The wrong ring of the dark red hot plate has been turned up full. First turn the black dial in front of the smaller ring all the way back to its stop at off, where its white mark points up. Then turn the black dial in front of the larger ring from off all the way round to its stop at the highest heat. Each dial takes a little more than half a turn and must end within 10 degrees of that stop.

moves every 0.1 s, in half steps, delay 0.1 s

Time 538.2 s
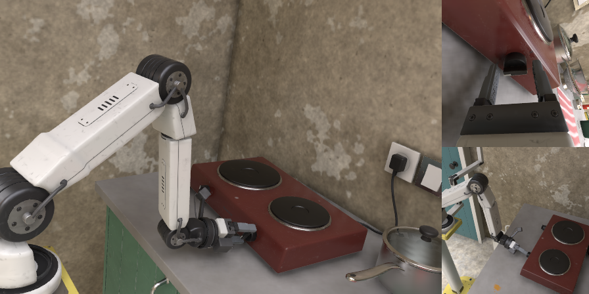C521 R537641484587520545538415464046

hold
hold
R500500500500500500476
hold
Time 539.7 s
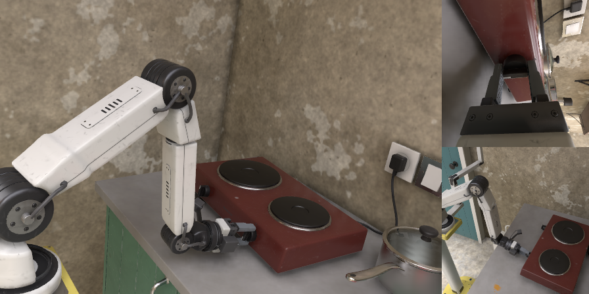C521 R538641485583517554518402504032

R497500504452452481500
R497500504452450485500
R497502506449454487500
R495502505445460486500
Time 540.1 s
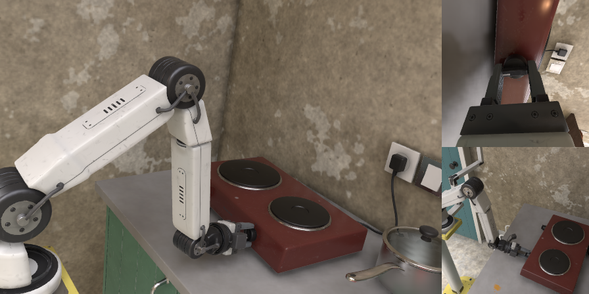C521 R537641485564530571496409541032

R495504503441464486500
R495504503438472481500
R495504503439480475500
R496506501443484474500
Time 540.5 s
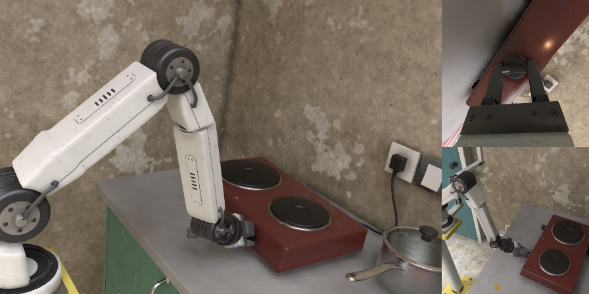C521 R537641485554552566472437572032

R496506501447488476500
R496506501453490477500
R496506499456492480500
R498506500458492480500
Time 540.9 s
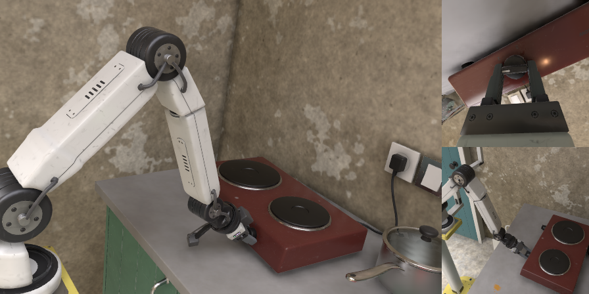C521 R537641485561562549456474586032

R498506500458492480500
R498506500458492480500
R498506500457492478500
R498504500455492478500
